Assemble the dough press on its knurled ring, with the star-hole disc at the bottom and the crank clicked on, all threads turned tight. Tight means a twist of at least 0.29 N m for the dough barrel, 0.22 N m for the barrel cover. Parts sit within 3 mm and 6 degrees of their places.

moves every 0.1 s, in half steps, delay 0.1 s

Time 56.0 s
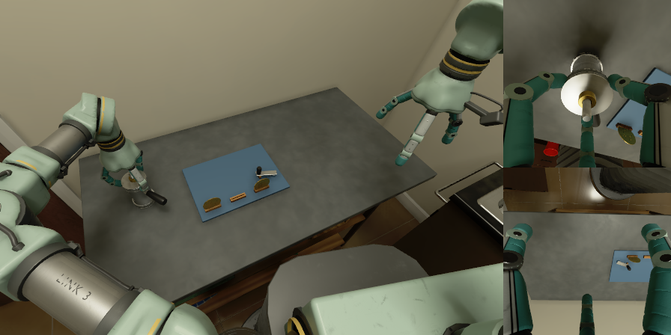C552 R591590345500600499400500505142t500418647i571541647m429541647e656556333 L424646352499600501527499596060t500538646i533482645m466481645e421579281

L505512494497646500500e505492509
L505510494498646499500e505490509
L505510494498646499500
L502512494498646499500
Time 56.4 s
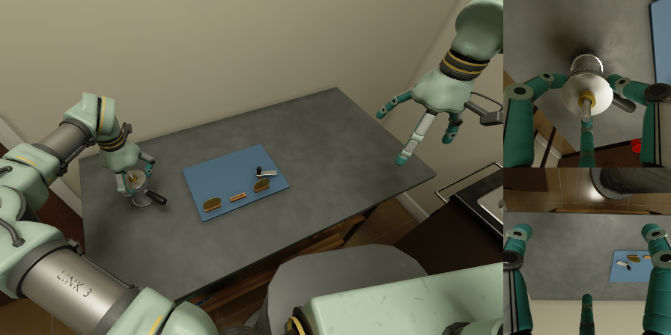C552 R591590345500600499400500505142t500418647i571541647m429541647e656556333 L424646352500600501589500546060t500537645i533482645m466480645e421576281

L502510494499644502500
L502510494499640502500
L502510494499632502500i461519480m538523480
L502510494498608499500
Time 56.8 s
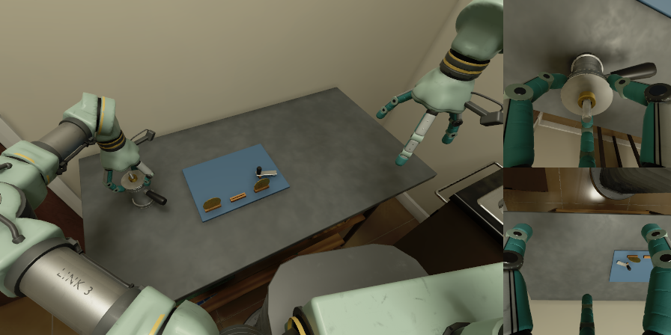C552 R591590345500600499400500505142t500418647i571541647m429541647e656556333 L424646352500600501595501467060t500537645i533481645m466480645e421575281

L501510496498578499500
L501510496498546499500
Li462521479m540522479
hold
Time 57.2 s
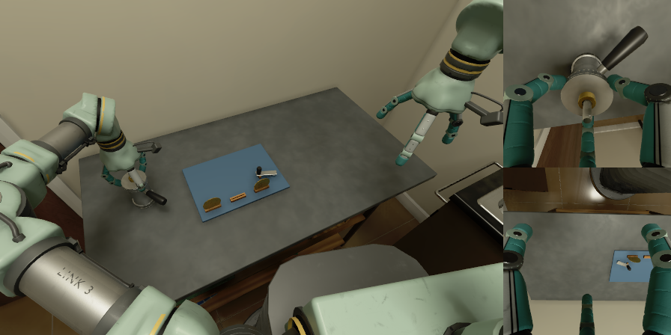C552 R591590345500600499400500505142t500418647i571541647m429541647e656556333 L424646352500600501567500425060t500537645i531480645m464481645e422574282

hold
L499510494
Lt500470488i462522479m542522479
Lt500484496i479512493m523512493
L499508494t500500501i499500500m500500501
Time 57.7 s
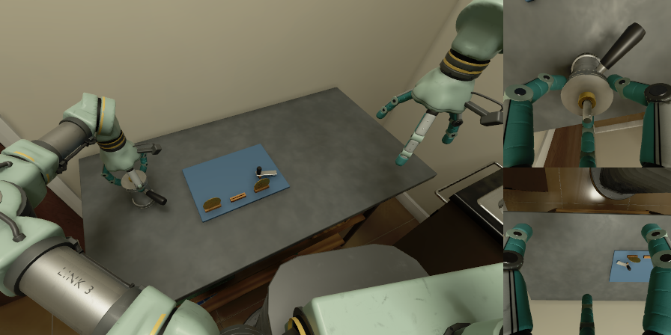C552 R591590345500600499400500505142t500418647i571541647m429541647e656556333 L424646352500600501564500423060t500537645i531481645m464481645e422574282

L499504494t500501500i501499500m499500500
L499502494t500503500i502499500m498499500
L501496496t500503499i502499500m498499500
L501488496t500507500i506496500m495497500
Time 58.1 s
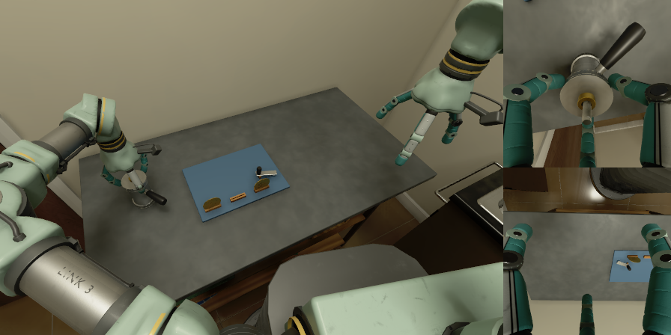C552 R591590345500600499400500505142t500418647i571541647m429541647e656556333 L424647351500600500564500423065t500539646i534479646m462480646e422574282

L503484497500484500500t500507501i508496501
L503486497500458500500i506497501m498498501
L503490497500422500500i503499501
L501494498499392502500m500499500
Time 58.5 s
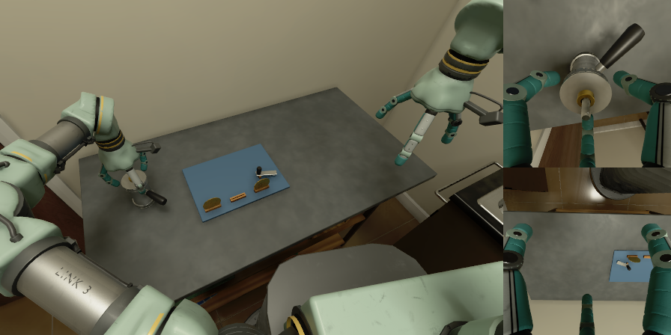C552 R591590345500600499400500505142t500418647i571541647m429541647e656556333 L424645351501600500570500428078t500547646i541475646m458477646e421574281

L501496498499372502500t500501500i500501500m500499500
L503498500500364500500
L503498497502360501500
L503496497502358501500
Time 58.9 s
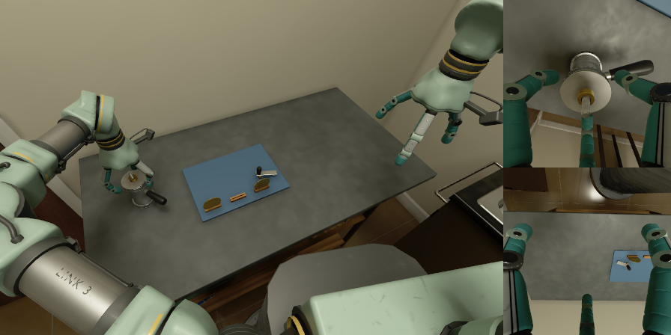C552 R591590345500600499400500505142t500418647i571541647m429541647e656556333 L424645351500600499599500486080t500548646i542476647m458476647e421575281

L503496497500358500500e502506507
L501496498500358500500
L501498498500358500500
L501498498500358500500
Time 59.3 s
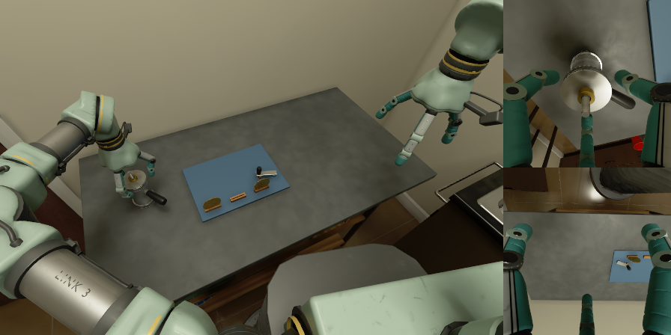C552 R591590345500600499400500505142t500418647i571541647m429541647e656556333 L424645351500600500579500562080t500548646i542476647m458476647e421576281

L503496497500358500500
L503496497500358500500
L503496497500358500500
L503498497500358500500
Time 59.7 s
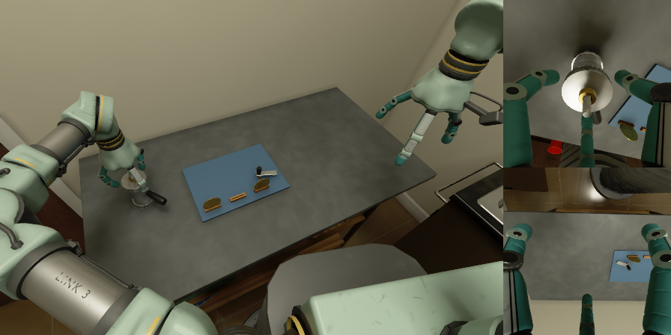C552 R591590345500600499400500505142t500418647i571541647m429541647e656556333 L424645351500600500510500600080t500548646i542476647m458476647e421578281

L503498497500358500500
L504496498500358500500e502508507
L503496500499358502500
L503496500499356502500
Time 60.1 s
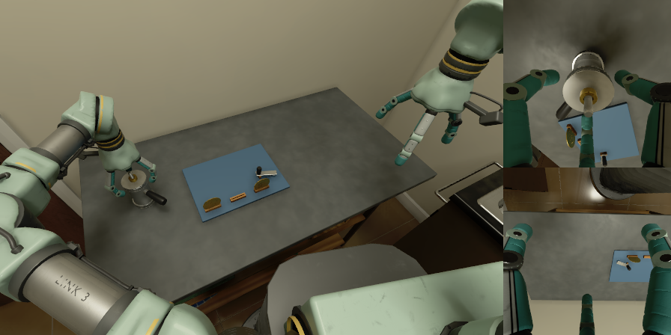C552 R591590345500600499400500505142t500418647i571541647m429541647e656556333 L424645351500600500435500576080t500548646i542476647m458476647e420580280

L501496498500356500500
L503498497500358500500
L503498497500358500500
L503496497500358500500
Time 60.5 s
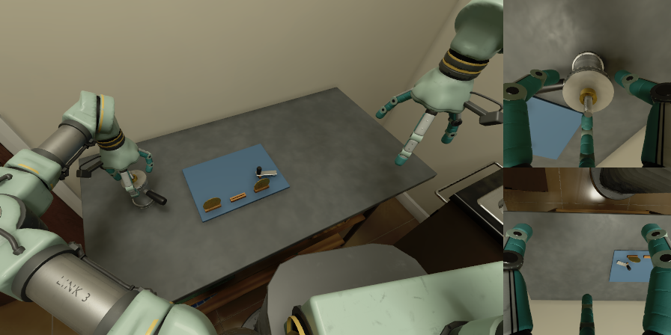C552 R591590345500600499400500505142t500418647i571541647m429541647e656556333 L424645351500600500400500505080t500548646i542476647m458476647e420582280

L501496498500370500500
L501496498500392500500
L501498498500426500500t500492500i493504500m507504500
L503498497500458500500t500496500i495503500m505503500
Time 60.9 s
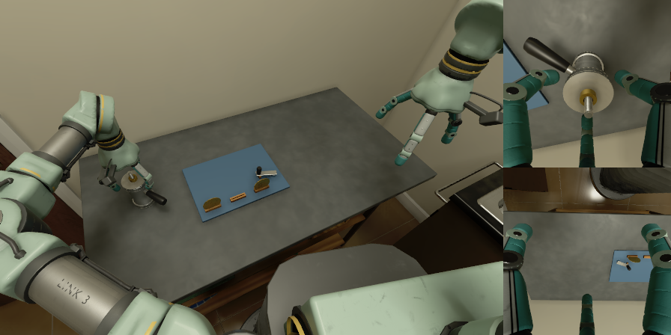C552 R591590345500600499400500505142t500418647i571541647m429541647e656556333 L424645351500600500424500435080t500548646i542476647m458476647e420584280

Lt500482496i477513494m523513494
L503496497t500495500i496502500m504502500
Lt500499500i499500500
Lt500483496i479512493m522513493
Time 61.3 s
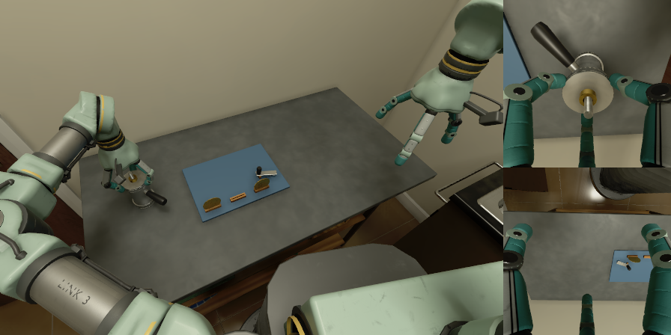C552 R591590345500600499400500505142t500418647i571541647m429541647e656556333 L424645351500600500437500422064t500540646i534480646m465479646e420585280

Lt500467487i461523478m541524477
Lt500459480i453528467m549529465
L503500497500502500500t500462482i456526470m546527469
L503506497500504500500t500465484i459524474m543525473
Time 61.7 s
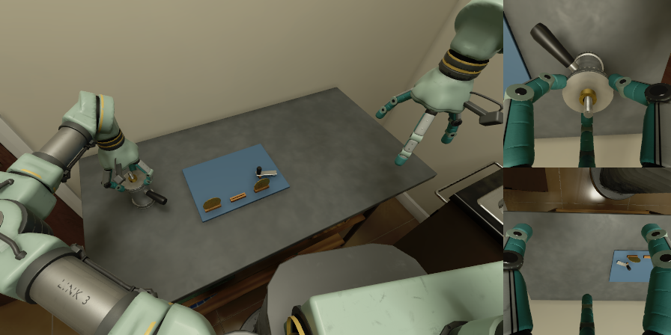C552 R591590345500600499400500505142t500418647i571541647m429541647e656556333 L424645351500600500437500423059t500538646i531482645m467481646e420585280

L503512497500524500500t500467486i461523477m540524477e504500508
L504514498500556500500t500468487i463523478m539523478e504498508
L504516498499592502500t500469488i464523479m539522479e505492509
L501516498499620502500i464522480m538522480
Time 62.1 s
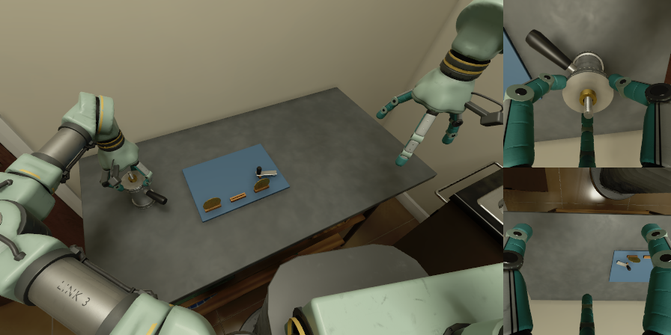C552 R591590344500600499400500505142t500418647i571541647m429541647e656556333 L424645351500600501424501435059t500539645i531481645m466481645e420584280

L501516498497636500500t500469488m538521480
L501516498497644500500t500468487i463522479m539522479
L501516498497648500500
L501516498497648500500t500467487i462522478
